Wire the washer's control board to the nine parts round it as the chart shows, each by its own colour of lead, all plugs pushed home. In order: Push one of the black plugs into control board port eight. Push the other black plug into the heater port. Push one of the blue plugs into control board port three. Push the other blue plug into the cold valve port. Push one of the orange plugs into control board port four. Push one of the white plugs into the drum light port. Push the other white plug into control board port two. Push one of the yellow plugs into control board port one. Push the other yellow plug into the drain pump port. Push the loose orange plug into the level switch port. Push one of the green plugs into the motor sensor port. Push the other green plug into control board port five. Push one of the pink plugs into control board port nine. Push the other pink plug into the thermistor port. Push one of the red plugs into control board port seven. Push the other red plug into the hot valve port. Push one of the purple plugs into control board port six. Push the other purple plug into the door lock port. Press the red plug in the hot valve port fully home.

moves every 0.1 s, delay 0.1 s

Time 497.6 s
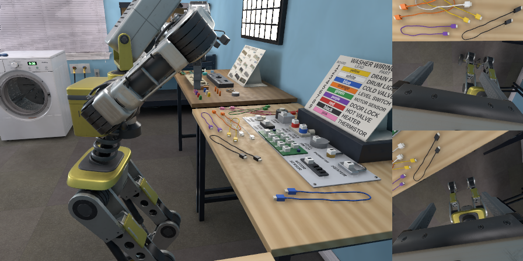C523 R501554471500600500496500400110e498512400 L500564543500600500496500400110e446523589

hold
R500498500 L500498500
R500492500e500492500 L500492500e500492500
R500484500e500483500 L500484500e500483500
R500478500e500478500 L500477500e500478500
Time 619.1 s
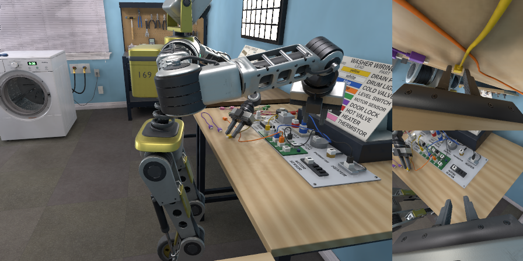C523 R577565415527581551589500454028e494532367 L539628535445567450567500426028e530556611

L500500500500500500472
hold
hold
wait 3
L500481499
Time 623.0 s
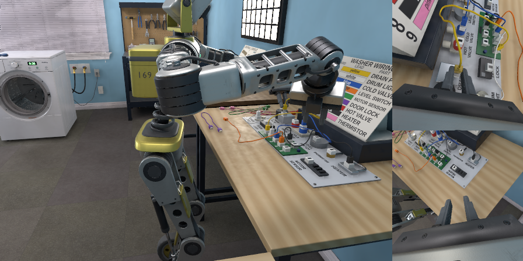C523 R577565415527581551589500454028e494532367 L613609583513575435402500480017e536553606

L500506499
L500506499
L500506499
L501509498501500500500
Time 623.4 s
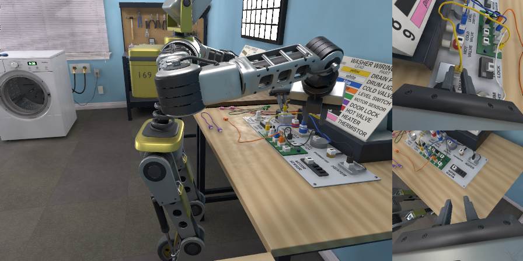C523 R577565415527581551589500454028e494532367 L613610582513574434402500481017e537554605

L501512497502500501500
L500515495
L500514495502500501500
hold
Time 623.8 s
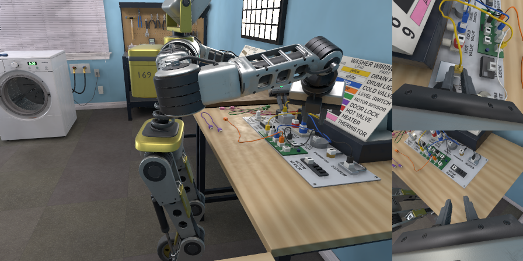C523 R577565415527581551589500454028e494532367 L614612582513575436402501481017e538555605

L500506497500501501500
L500501499499501500500
L500499499499500500500
hold
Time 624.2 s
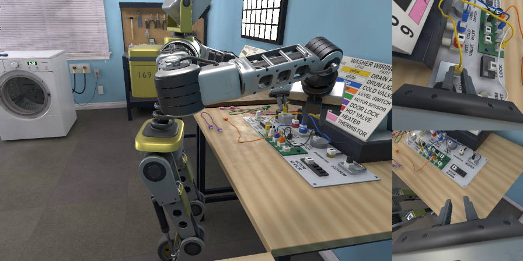C523 R577565415527581551589500454028e494532367 L614613582513575435402500481017e538555605

hold
hold
L500499499499500500511
hold
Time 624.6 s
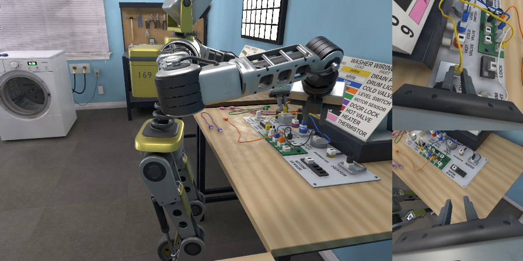C523 R577565415527581551589500454028e494532367 L614613582513575435402500481017e537555605

hold
hold
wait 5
L500501500
hold
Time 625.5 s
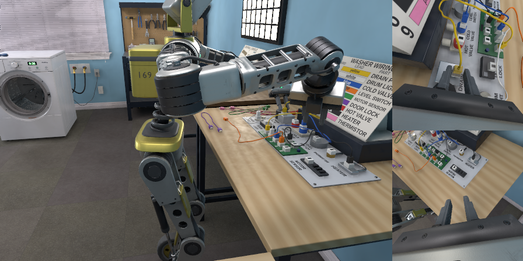C523 R577565415527581551589500454028e494532367 L614612582513574434402500481028e537555605

hold
hold
L497483516
L495467529501500501500
L500466528506498504500
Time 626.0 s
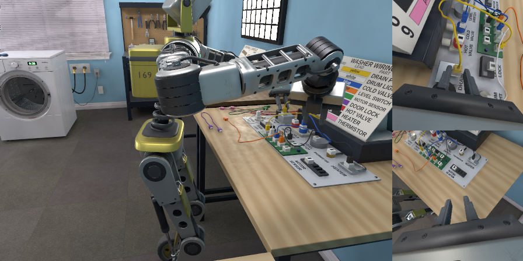C523 R577565415527581551589500454028e494532367 L613610585513574434402500481028e537554606

L508475517511495508500
L517483508515490512500
L522488504519484515500
L521491502521480516500
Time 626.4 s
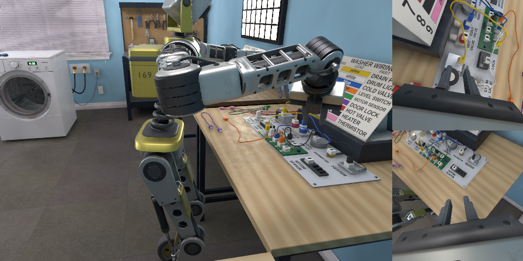C523 R577565415527581551589500454028e494532367 L616598593509584447404492472028e542546603

L518493500522478514500
L513494499523478511500
L508494499524479509500
L502495499525480506500e506488493
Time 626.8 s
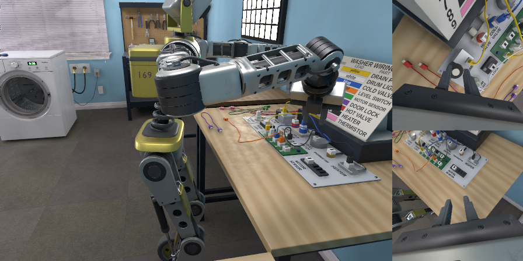C523 R577565415527581551589500454028e494532367 L624595594501598479421488440028e552539592

L497496499526481504500e502488498
L488496499527485502500e497490506
L480496497528490501500e494491509
L470496498527496501500e491491514
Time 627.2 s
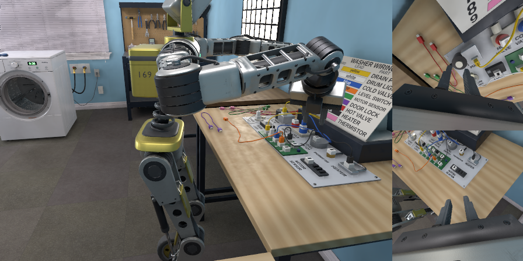C523 R577565415527581551589500454028e494532367 L622592593495598518441512420028e553534591

L461497498525502503500e489493516
L453498497521509507500e486494518
L447499497515514512500e486495518
L444501497509516515500e484496519
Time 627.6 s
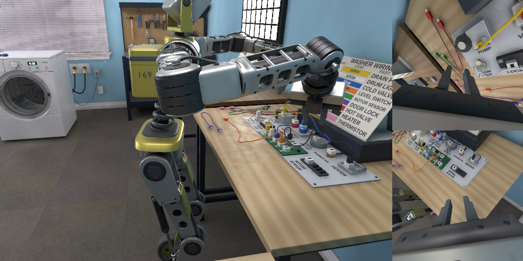C523 R577565415527581551589500454028e494532367 L606591592493584553438538432028e548531598

L443502497505516517500e483493518
L442503497501515518500e482491517
L441504497498513518500e480495518
L440506498497509517500
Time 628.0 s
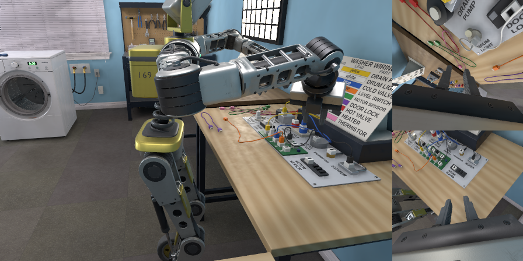C523 R577565415527581551589500454028e494532367 L581592591489577563416527453028e540527606

L440508498496507515500
L441512498498504514500
L444518497500501512500
L456529498505499510500
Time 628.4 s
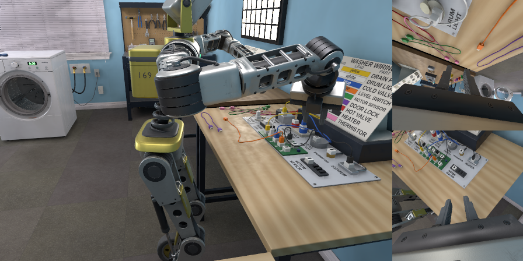C523 R577565415527581552589500454028e494532367 L555595590480576562407507463028e531530614

L469539498509498508500e519519487
L484544498506498505500e521519484
L494540499
L498524500500500500500
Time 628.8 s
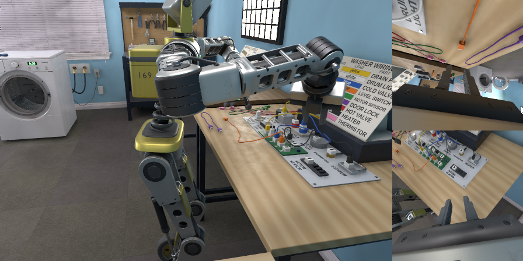C523 R577565415527581551589500454028e494532367 L541611589471567569408500462028e536538610

L500508500
hold
hold
hold
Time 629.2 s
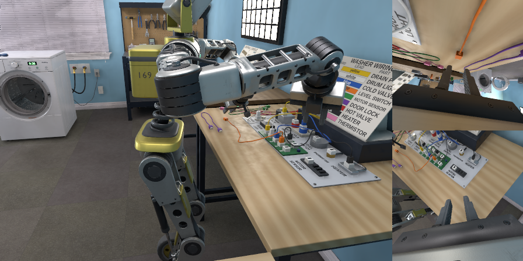C523 R577565415527581551589500454028e494532367 L541617589471567569408500461028e537541608

hold
L499512504500502500500
L497523509500503500500
L496524510500503500500
L497519508
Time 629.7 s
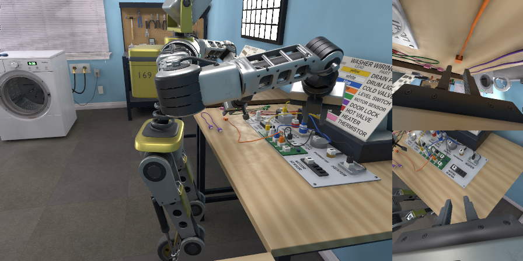C523 R577565415527581551589500454028e494532367 L540622591473567569407500464028e537543608

L498513505
L500507502
L500503501
hold
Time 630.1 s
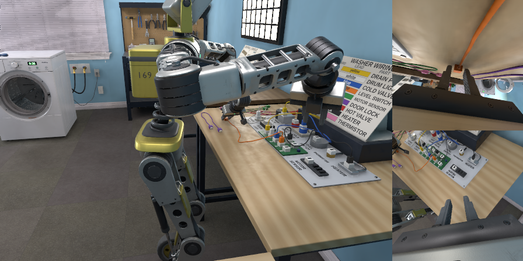C523 R577565415527581551589500454028e494532367 L540628593474567570406500465028e537546608

hold
L500500500500500500472
hold
hold
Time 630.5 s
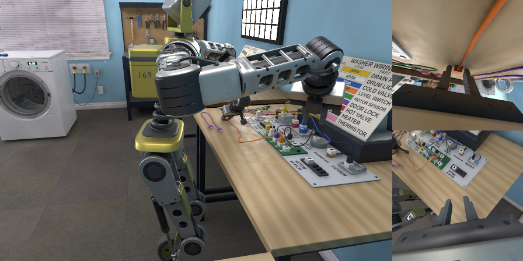C523 R577565415527581551589500454028e494532367 L539629594474567570406500465020e537546608

hold
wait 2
L507483493
L516466485499500500500
L522458479496500499500e506477498
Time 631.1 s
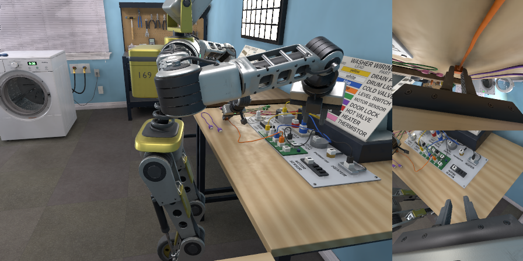C523 R577565415527581551589500454028e494532367 L541626592474567570406500465017e537545608

L526457476493500499500
L531459472489500498500
L535463469487500497500
L538469466485501497500
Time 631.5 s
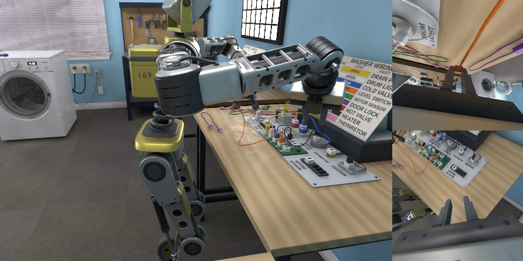C523 R577565415527581551589500454028e494532367 L552607582476575562406498465017e539535607

L540474464483501496500
L542479462481501495500
L543484461480501495500e511490487
L544488460480501495500e512494486
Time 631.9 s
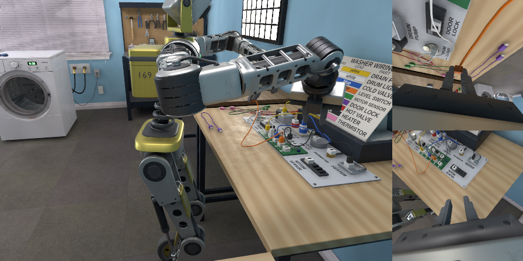C523 R577565415527581551589500454028e494532367 L570595566481589541406495467017e543529603

L545490459480501495500
L545494459479502494500
L545497459479502493500
L545499460478501493500
